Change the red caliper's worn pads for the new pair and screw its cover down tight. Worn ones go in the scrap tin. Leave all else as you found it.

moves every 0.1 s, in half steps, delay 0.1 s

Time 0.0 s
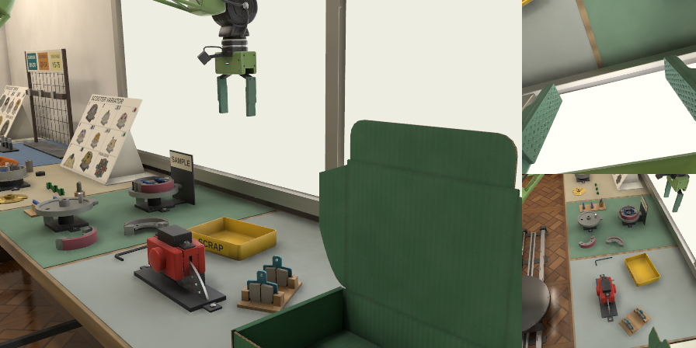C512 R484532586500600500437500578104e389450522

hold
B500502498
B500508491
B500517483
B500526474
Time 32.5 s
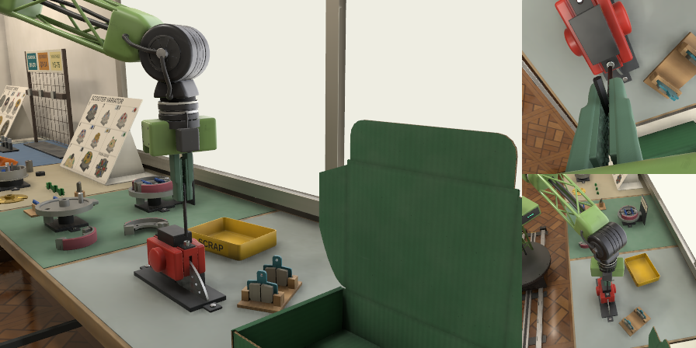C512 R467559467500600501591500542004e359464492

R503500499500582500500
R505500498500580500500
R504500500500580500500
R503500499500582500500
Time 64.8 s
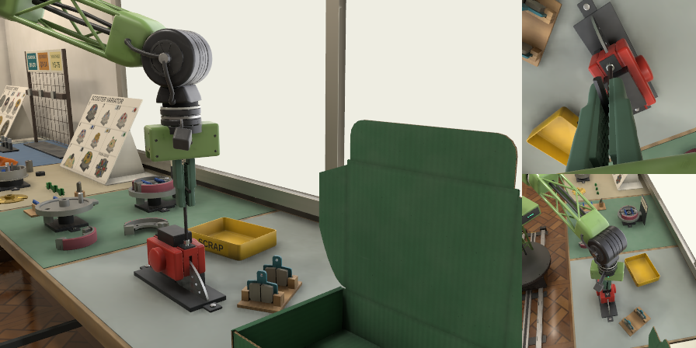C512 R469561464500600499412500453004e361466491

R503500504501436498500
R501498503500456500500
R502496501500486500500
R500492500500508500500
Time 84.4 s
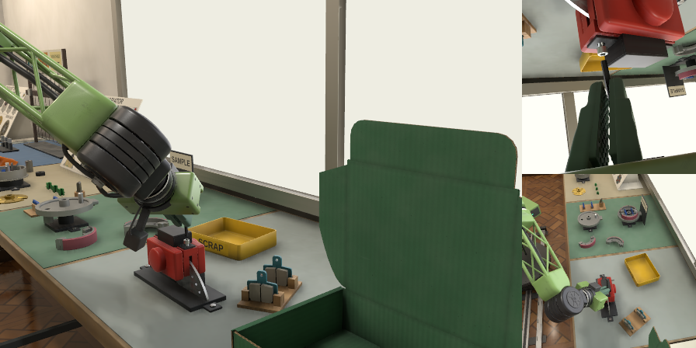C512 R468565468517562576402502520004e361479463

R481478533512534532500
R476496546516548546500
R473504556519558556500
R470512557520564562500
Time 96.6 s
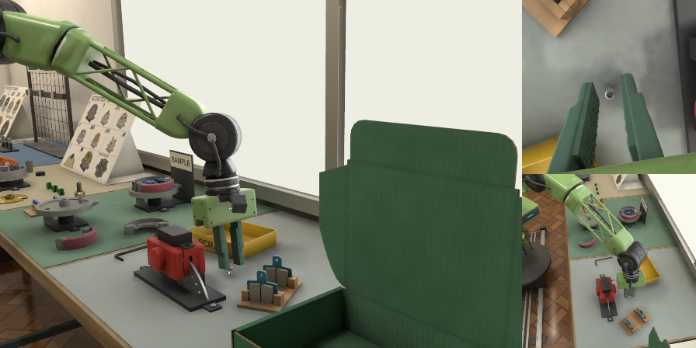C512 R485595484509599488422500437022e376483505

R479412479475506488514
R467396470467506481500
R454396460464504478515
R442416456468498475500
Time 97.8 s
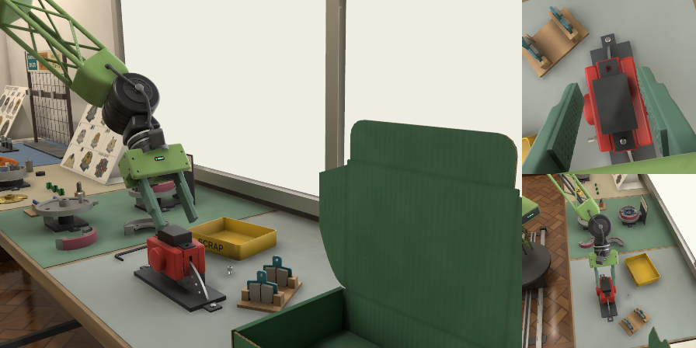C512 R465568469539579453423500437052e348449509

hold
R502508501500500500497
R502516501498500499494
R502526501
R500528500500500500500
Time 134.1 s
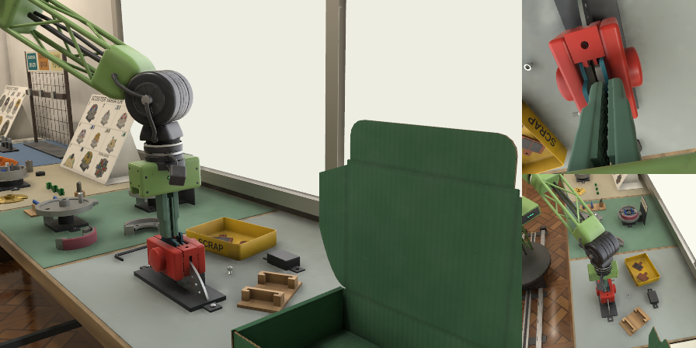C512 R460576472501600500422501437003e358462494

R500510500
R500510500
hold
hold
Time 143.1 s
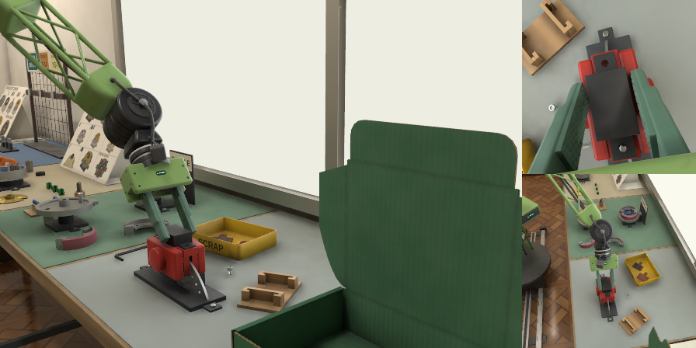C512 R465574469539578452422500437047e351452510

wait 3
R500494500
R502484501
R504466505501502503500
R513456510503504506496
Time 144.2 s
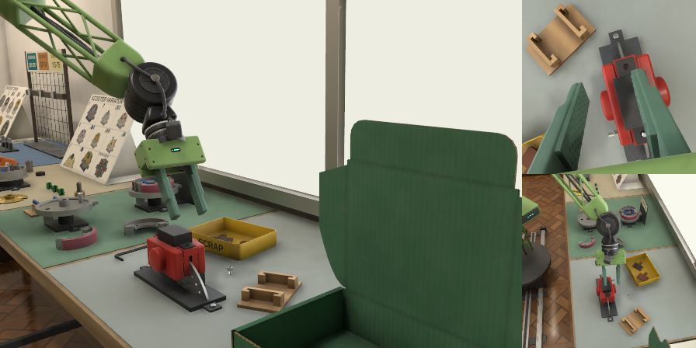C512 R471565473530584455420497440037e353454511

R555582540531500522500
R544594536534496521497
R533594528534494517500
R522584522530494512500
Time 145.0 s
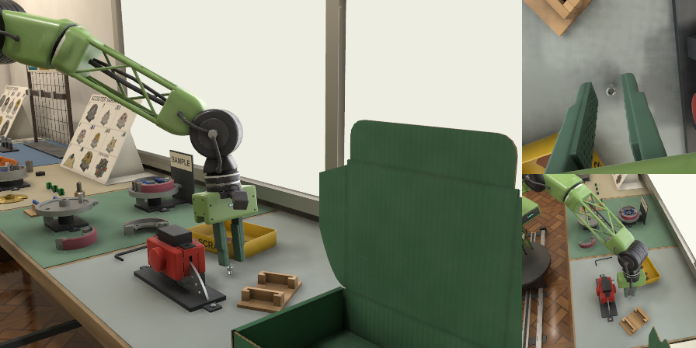C512 R486593484509599489422500437024e376483505

hold
hold
R500506500500500500497
R500512500500500500494
R498518499
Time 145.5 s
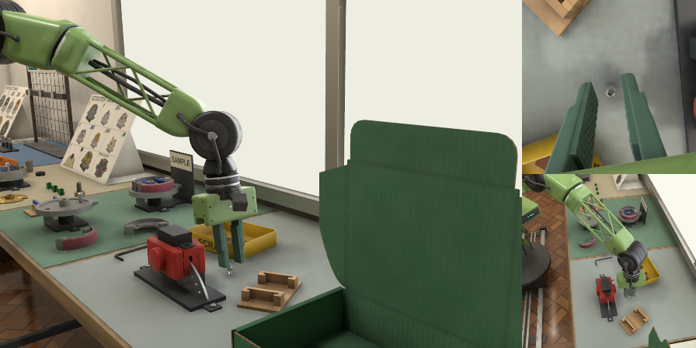C512 R486594485509599489422500437022e376483505

R498518499
R501514498
hold
R500502500
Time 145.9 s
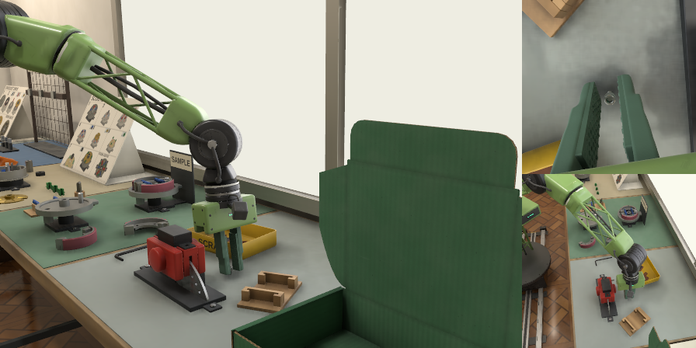C512 R485598484509599489422500437018e377485504

R500500500500500500482
hold
R500500500
hold
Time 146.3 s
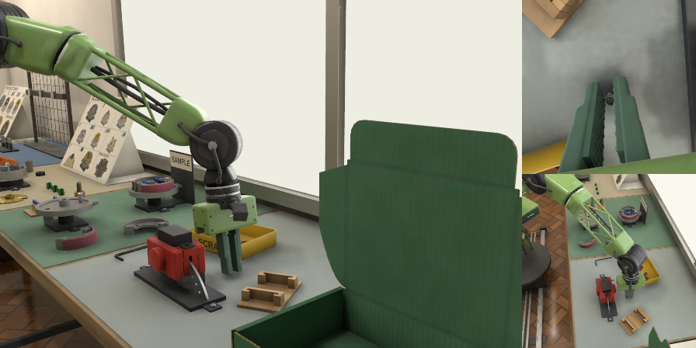C512 R485598484509599489422500437011e377485504

hold
hold
R500494500
R500484500
R496466495
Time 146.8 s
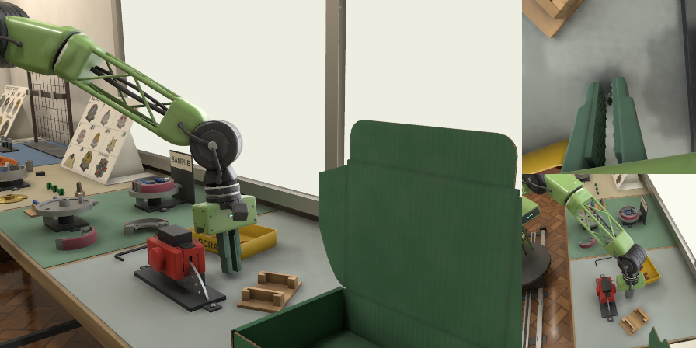C512 R485598484509599489422500437009e377485504

R491448491
R484428480
R476416468
R467414456
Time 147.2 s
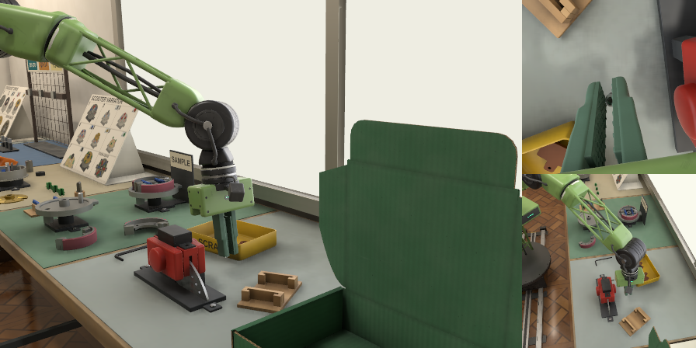C512 R484587482509599489422500437009e373479504

R459426450
R456452443
R454476440
R463504452
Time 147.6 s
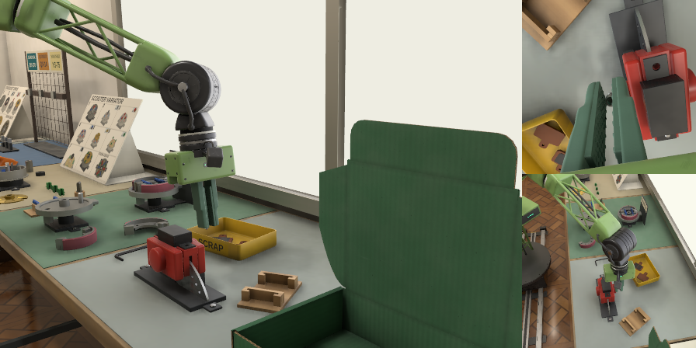C512 R475572471509599489422500437009e363468498

R473520466
R488524484
R496518495
hold
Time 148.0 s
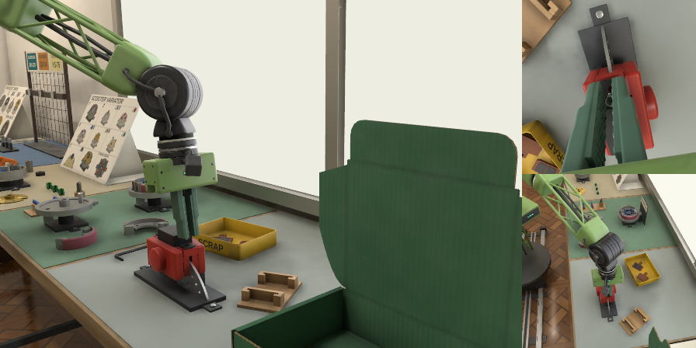C512 R469574464509599489422500437009e360465494

hold
hold
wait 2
R501502498
hold
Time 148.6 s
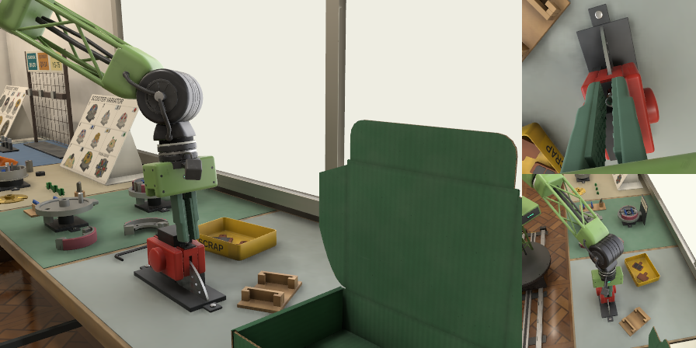C512 R469575464509599489422500437009e361466494

R501504498
R500504500
R500506500
R500504500
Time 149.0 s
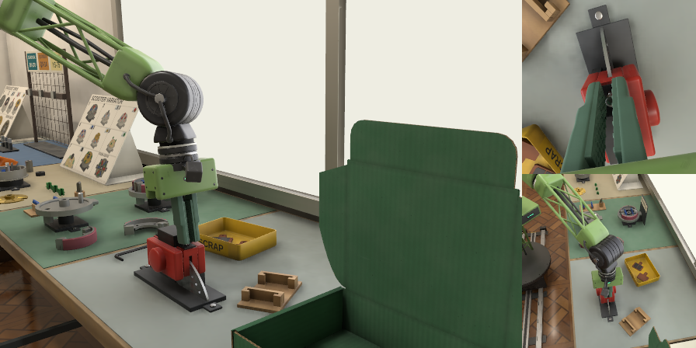C512 R470576464509599489422500437009e361466494

R500504500
R500504500
hold
R500500500
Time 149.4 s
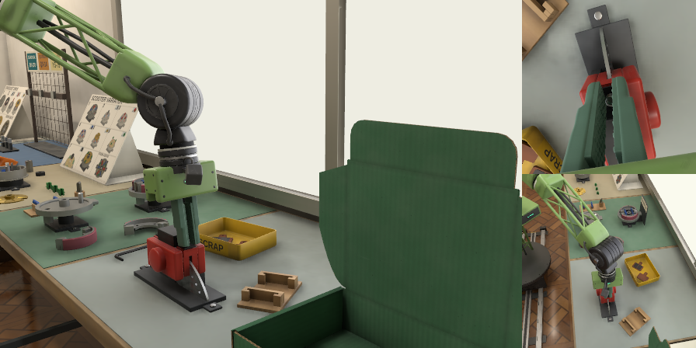C512 R469577463509599489422500437009e361466494

hold
hold
R500500500500500500512
R500498500
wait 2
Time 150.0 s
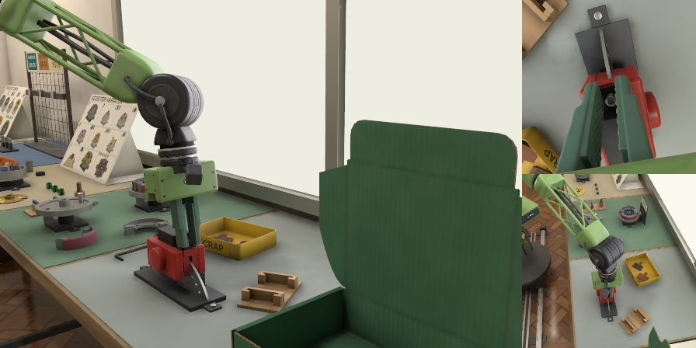C512 R469577463509599489422500437014e361466494

hold
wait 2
R500494500
R500486500
R498476503503504499500
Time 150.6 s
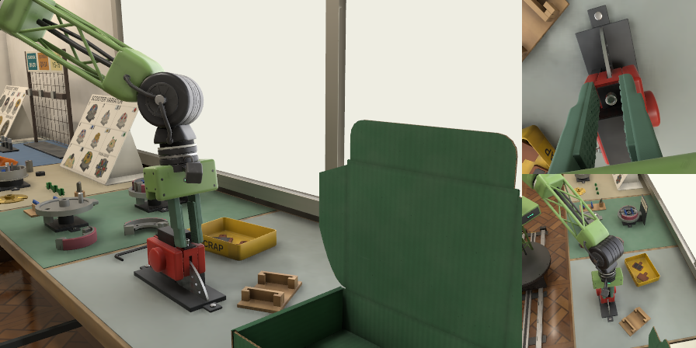C512 R469576463509599489422500437021e361466494

R495472509505512498500
R490470517513530498500
R485474531521550496500
R479480541528568495500
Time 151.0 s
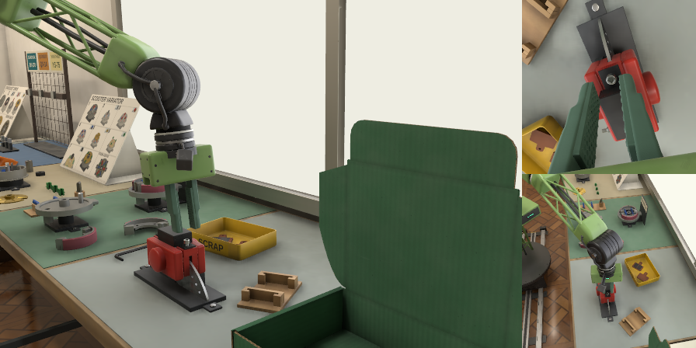C512 R468570466509599494413505451021e359463494

R474484550531582497500
R473490549534586501500
R474494550535584503503
R474498550535588508500
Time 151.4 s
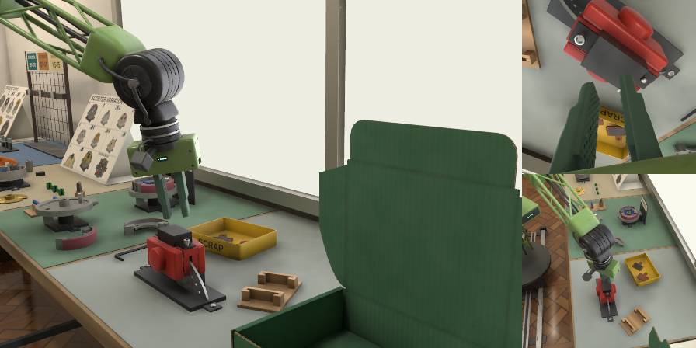C512 R463567477512599511401511511021e353457494

R473504552535592511500
R473508552536592513500
R473508552536592518500
R474512550538592522500
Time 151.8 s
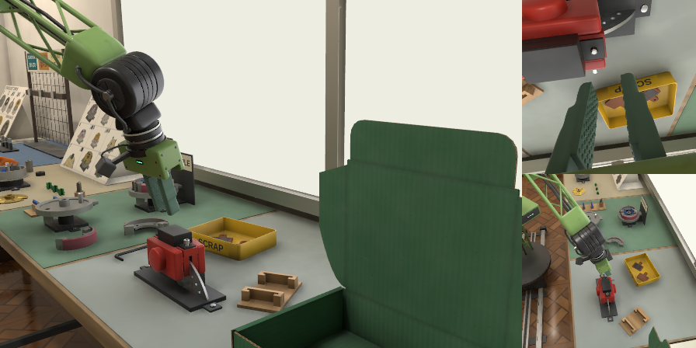C512 R457568488517595527431493572024e348452494

R474512550537592523504
R475510545536590525500
R476510546535586527504
R476510544536588529500
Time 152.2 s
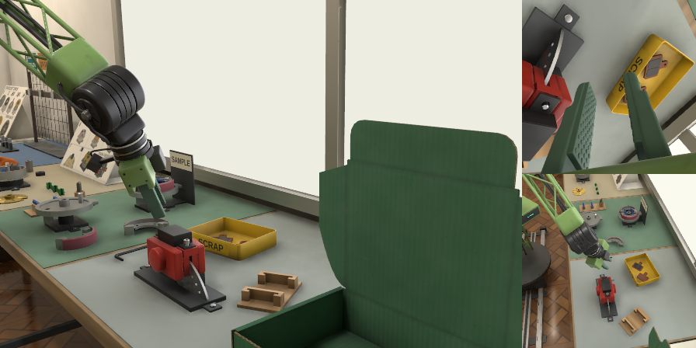C512 R452571498524589538494462592029e345449496

R475512545537590532500
R475512545539590533500
R476514544539590536500
R477520540538588535500
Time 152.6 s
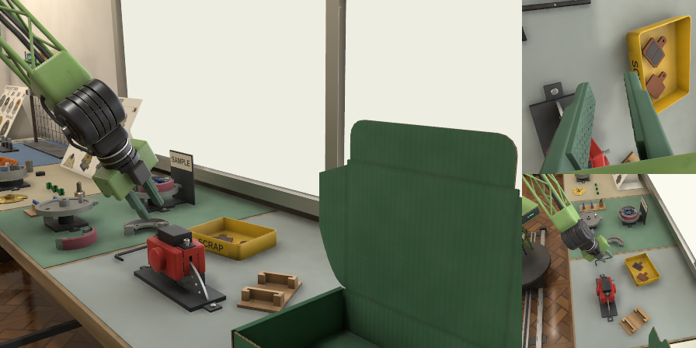C512 R446573508531584544560447560029e341445498

R478524538538584535503
R478524538539586536500
R479528537540588539500
R480530535542588540500
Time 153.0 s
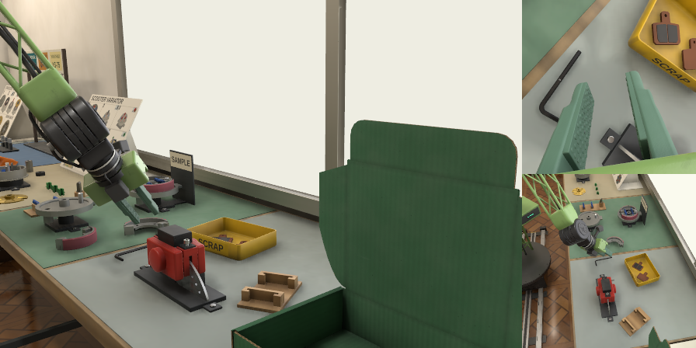C512 R442579516538580546592460493032e340443502

R481530533540584539500
R483528527532568532500
R487524520523550524500
R492520509513532514500
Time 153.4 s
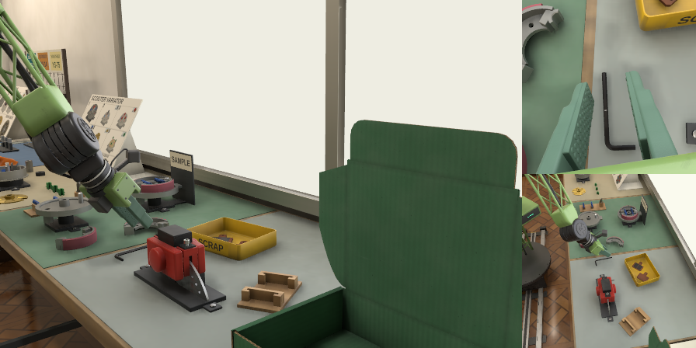C512 R438585523543579544577493437032e340443506

R496514507508516507500
hold
hold
hold
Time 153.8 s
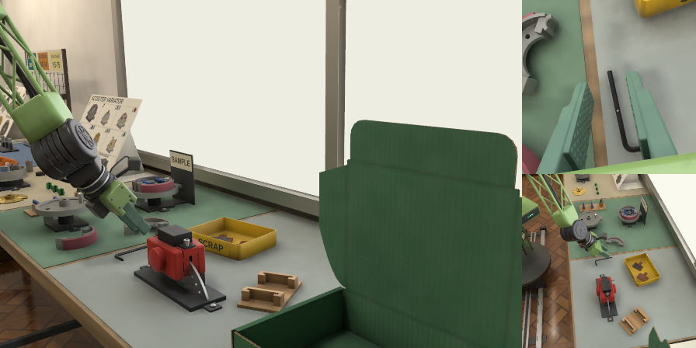C512 R437587524544579543570500428032e341444507

hold
R500506500500500500497
R500514500500500500487
R499528502
R499538502500500500494
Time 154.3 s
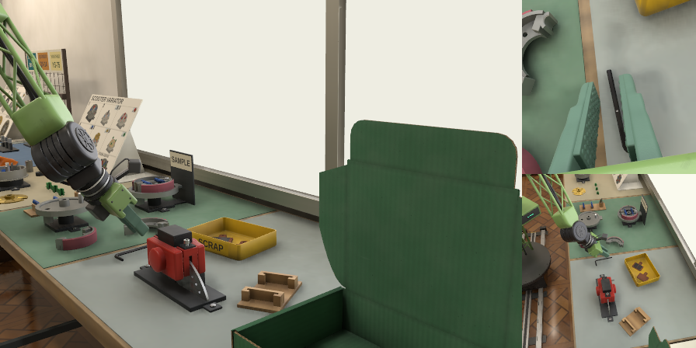C512 R437589524544579543570500428019e342445506

R500540500
R500534500
R500522500
R500512500
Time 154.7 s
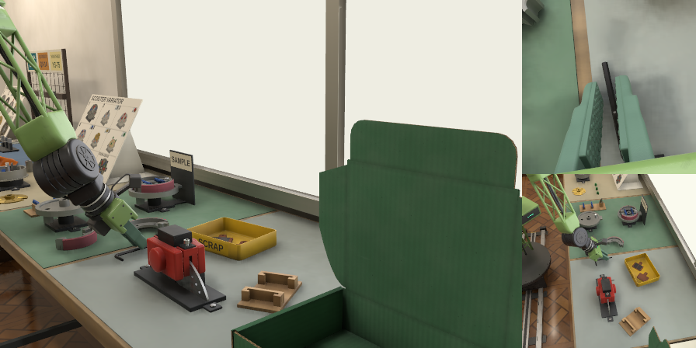C512 R437597524544579543570500428014e347449506

hold
R500504500499500502500
R500504500499500502493
R500504500500500500493
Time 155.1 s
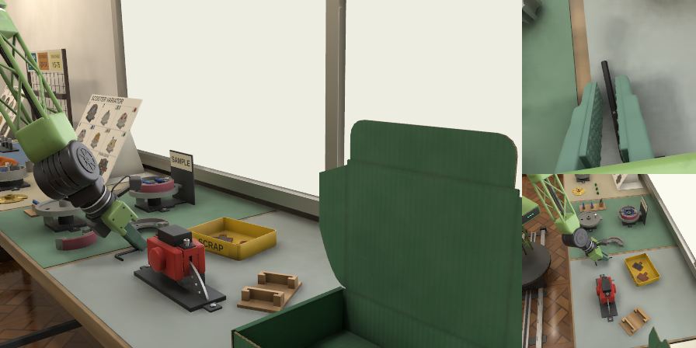C512 R437597524544579543570500428014e348450506

R500504500500500500493
R500502500500500500494
hold
hold
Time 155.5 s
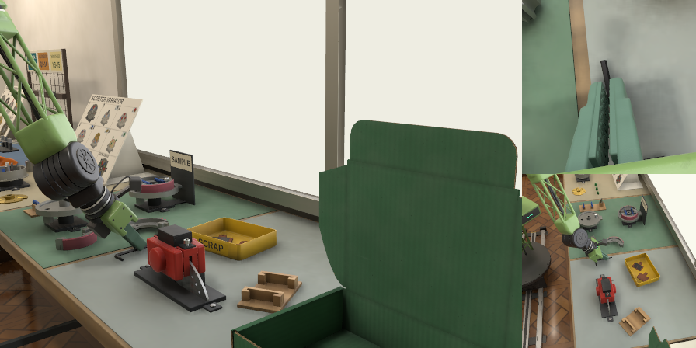C512 R437598524544579543570500428005e348450506

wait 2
R500494500
R500486500
R501474498497496498500
R506466494494492494500
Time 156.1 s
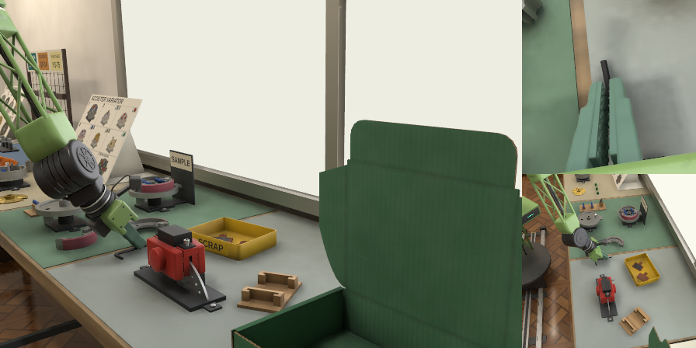C512 R437596524544579543570500428004e347449506

R511456485487482486500
R515450474480470478500
R521450463472458468500
R526454457466450463500
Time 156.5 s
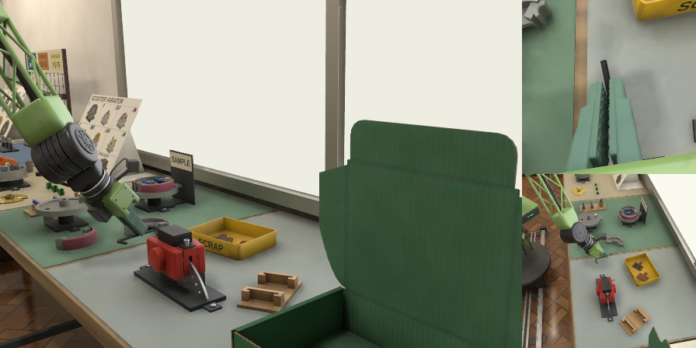C512 R438589522546579542576490436004e342445505

R527456456464448462500
R525458455463450463500
R529462452462450462500
R529466448460448461500
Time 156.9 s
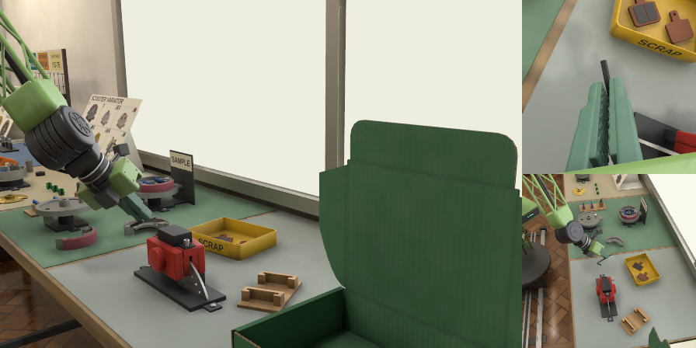C512 R444578512552576540585452480004e338442501

R533468445456448459500
R534470443455450461500
R532474447456452464500
R529476448455452466500
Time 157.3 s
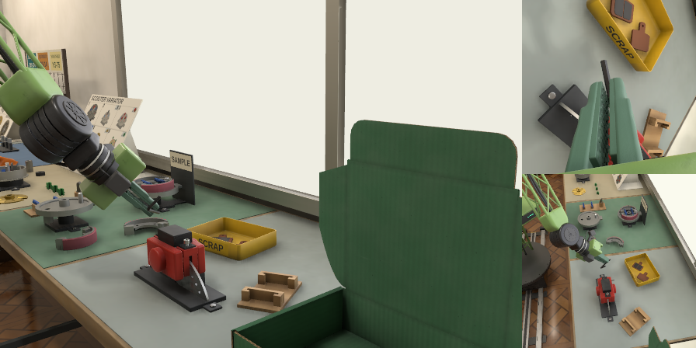C512 R451571500558572538566431529004e336442496

R531474444453452465500
R531472444452452464500
R531476444452456464500
R530478446451458465500
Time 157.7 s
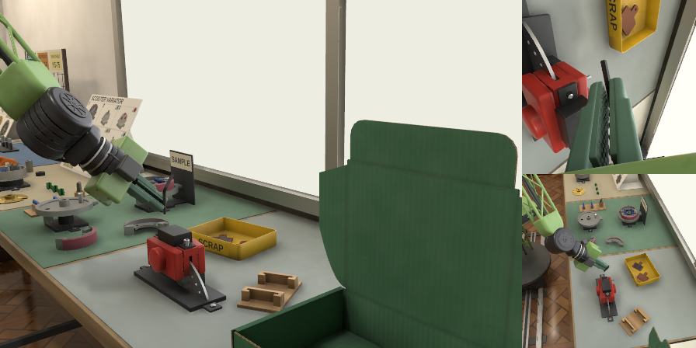C512 R458565488563569536530436571004e336443490

R532484447450456467500
R531492444449456469500
R532500442449458469500
R531506449450462470500
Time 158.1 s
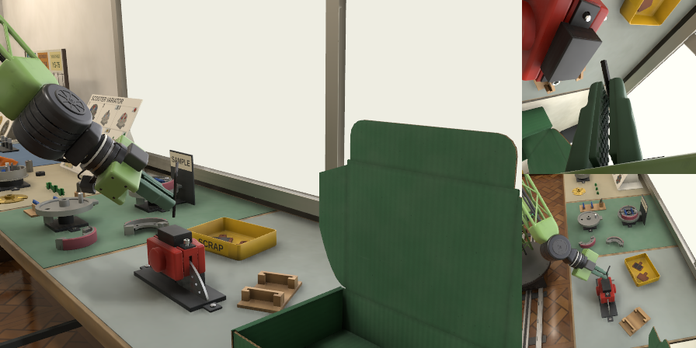C512 R465562476569565532489465593004e338446485

R523510458461472476500
R514512471474480485500
R509512484486490492500
R506512494493496496500
